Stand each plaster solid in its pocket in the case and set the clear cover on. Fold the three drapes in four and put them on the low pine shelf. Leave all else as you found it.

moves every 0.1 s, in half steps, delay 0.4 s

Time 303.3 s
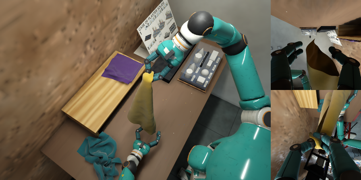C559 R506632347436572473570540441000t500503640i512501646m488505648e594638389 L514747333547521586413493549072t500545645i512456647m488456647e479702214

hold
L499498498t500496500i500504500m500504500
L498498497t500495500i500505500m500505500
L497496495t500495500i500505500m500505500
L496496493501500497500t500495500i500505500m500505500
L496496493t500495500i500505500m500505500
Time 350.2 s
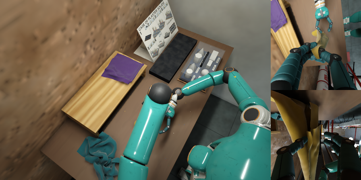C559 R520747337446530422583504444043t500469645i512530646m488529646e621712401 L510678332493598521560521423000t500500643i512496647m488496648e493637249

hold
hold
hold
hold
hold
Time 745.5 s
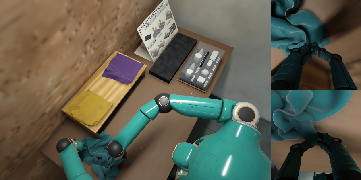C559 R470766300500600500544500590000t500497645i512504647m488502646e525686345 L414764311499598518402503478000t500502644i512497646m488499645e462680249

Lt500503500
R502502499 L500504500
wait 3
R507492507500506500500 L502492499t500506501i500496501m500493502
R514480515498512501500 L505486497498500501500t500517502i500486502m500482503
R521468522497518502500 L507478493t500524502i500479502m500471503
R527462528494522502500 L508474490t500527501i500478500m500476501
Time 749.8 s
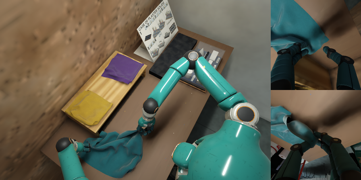C559 R502749333488597480596517521000t500499645i512504647m488503646e560671395 L416759307500599513402503481040t500529645i512472646m488472646e462676246

L498520501
hold
hold
hold
hold
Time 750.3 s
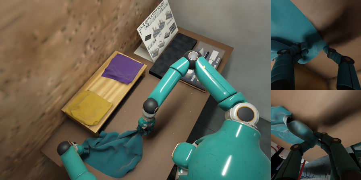C559 R502749333488597480596517521000t500499645i512504647m488503646e560671395 L412774308501599515402504479041t500530645i512471646m488472646e464689253

hold
hold
L498498501
hold
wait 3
L501504502
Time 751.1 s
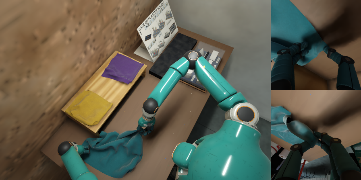C559 R502749333488597480596517521000t500499645i512504647m488503646e560671395 L412774308501599515402504479041t500530645i512471646m488472646e464690253

L501506502
L501508502
L500506500
L500506500
L500508500
L500508500
hold
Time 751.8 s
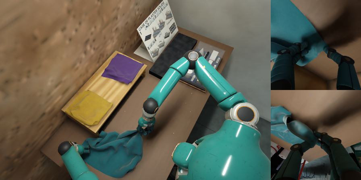C559 R502749333488597480596517521000t500499645i512504647m488503646e560671395 L412775309501599515402504479041t500530645i512471646m488472646e464691254

L501508502t500501501
hold
Lt500502501
R498500501 Li500501501
Lt500503501
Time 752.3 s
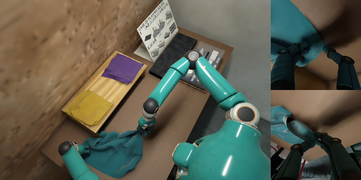C559 R503749333488597480596517521000t500499645i512504647m488503646e560671395 L412776309500599515402503478040t500529645i512471646m488472646e465692254

hold
Lt500496500i500505500m500505500
L500506500
Li500505500
L502504499t500496500i500505500m500504500
Lt500496500i500505500m500504500
Lt500496500i500505500m500504500
Lt500496500i500505500m500504500
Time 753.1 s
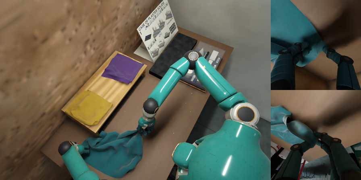C559 R502749333488597480596517521000t500499645i512504647m488503646e560671395 L412776309500599515402504478035t500527645i512474647m488475646e465692254

Lt500496500i500505500m500504500
Lt500496500i500505500m500504500
Lt500496500i500505500m500504500
L500506500t500496500i500505500m500504500
Lt500496500i500505500m500504500
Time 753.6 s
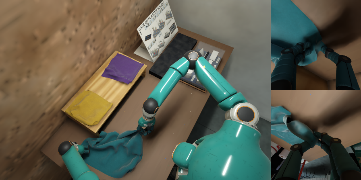C559 R502749333488597480596517521000t500499645i512504647m488503646e560671395 L412776309501599515402504479024t500522645i512479647m488481646e464691254

L499506498t500496500i500505500m500504500
Lt500496500i500505500m500504500
Lt500496500m500504500
Lt500496500i500504500m500505500
Lt500496500i500504500m500505500
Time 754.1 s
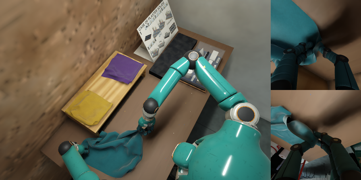C559 R502749333488597480596517521000t500499645i512504647m488503646e560671395 L412776309501599515402504479013t500516645i512485646m488487646e465692254

Lt500496500i500504500m500505500
Lt500496500i500504500m500505500
Lt500495500i500504500m500505500
Lt500495500m500506500
Lt500499499i500505500m500504499
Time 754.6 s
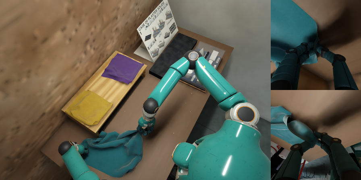C559 R502749333488597480596517521000t500499645i512504647m488503646e560671395 L412776309501599515402504479002t500510645i512489646m488493647e465692254

L499506498i500506500m500503498
Lt500493497i500504498m500508496
Lt500483492i500510495m500514493
Lt500474486i500516491m500521489
L499504498t500472484i500519490m500524488
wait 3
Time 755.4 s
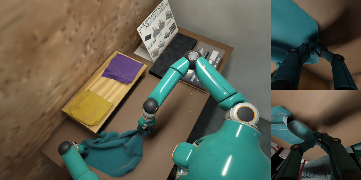C559 R502749333488597480596517521000t500499645i512504647m488503646e560671395 L412776309501599515402504479000t500508646i512492646m488494648e464691254

L502506499
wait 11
L502494499
L503486498
L505474497
L508466497t500478489i500514494m500520490
L508462497499500498500t500484492i500509496m500516493
L509464499t500486494i500508497m500514494
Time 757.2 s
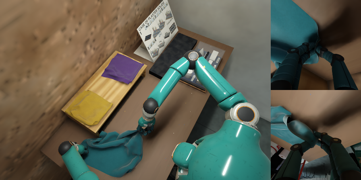C559 R502749333488597480596517521000t500499645i512504647m488503646e560671395 L412775309501599515402504479000t500508646i512493646m488493648e464691254

L507470500
L503480498
L503490498
hold
hold
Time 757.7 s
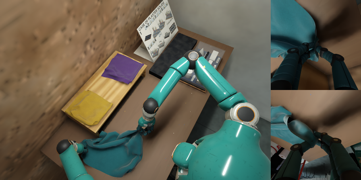C559 R502749333488597480596517521000t500499645i512504647m488503646e560671395 L414766308501599514402504478000t500508646i512492646m488493648e462683249

hold
hold
hold
L500502500
hold
hold
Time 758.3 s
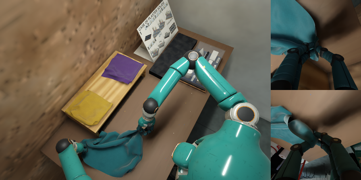C559 R502749333488597480596517521000t500499645i512504647m488503646e560671395 L415763308501599514402504478000t500508646i512492646m488493648e462680248

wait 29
R504492510500502500500 L508490497
R507484519498504501500 L516476492
R509474530499506503500 L527460487501498502500
R512470537498506501500 L535452485
R513466542498508501500 L536448482503500501500
R513468542498508501500 L538450481503500501500
R513466542498508501500 L539448482501500502500
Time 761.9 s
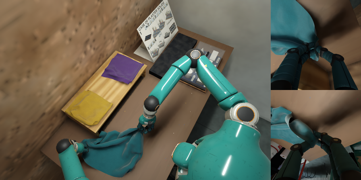C559 R503746336487597479597517519000t500499645i512504647m488503646e563670396 L417760307501599514403504478000t500508646i512492646m488493648e461677245

R513464542498508501500 L537448484501500502500
R512464545498508501500 L536448486503502501500
R509464544498508501500 L535450487
R507462548497508502500 L534452490504502500500
R507460552497508502500 L531454492506502498500
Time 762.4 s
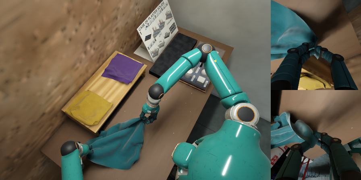C559 R506738346484596479597519512000t500499645i512503647m488503647e575665401 L426747303499599516403503477000t500508646i512492646m488493648e462662232

R506460553497510502500 L530454495508502497500e512472471
R503460550498510504500 L531454497508504497500
R505460552498510504500 L531454497507504496500
R505458552497510502500e533486500 L530454495507504496500
R505458552497510502500e532482498 L528454496506504498500
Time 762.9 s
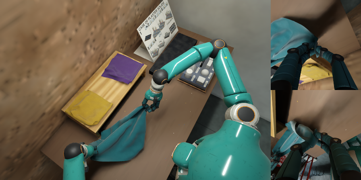C559 R510726361480595477598521503000t500499645i512503647m488503647e587662404 L436732299499598521402504479000t500508646i512492646m488493648e464653222

R505458552498508504500 L528454496506502498500
R505460549497510502500 L528454499508502497500
R505458549497512502500 L526450500509504499500
R505456549498512504500 L523450502509504499500
R505454549498512504500 L521448503510504496500
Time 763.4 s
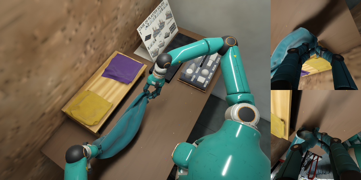C559 R511715375475594477597524493000t500499645i512503647m488503647e597658405 L445719299502596528402507483000t500508646i512492646m488493648e468647214

R507454548498512504500 L519446504510504496500
R505456544498512504500 L518450505509502499500
R505464537499510503500 L515458505507502500500
R503476527498508501500 L511470502506502498500
R501488513 L506486501
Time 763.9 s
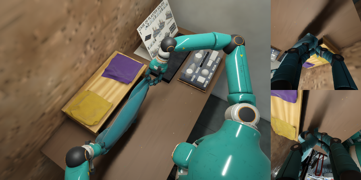C559 R513702388469592477595527482000t500499645i512503647m488503647e604656404 L451705299504593536401510486000t500508646i512492646m488493648e471644207

L500496500
hold
hold
hold
R500500500
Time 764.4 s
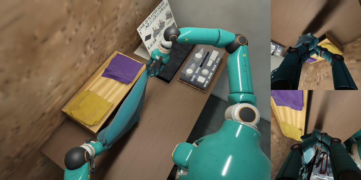C559 R514695396466591477593529475000t500499644i512503647m488503647e607655404 L454697300505591541401511488000t500508646i512492646m488493648e473642204

hold
hold
B497499500
B486494500
B472489501
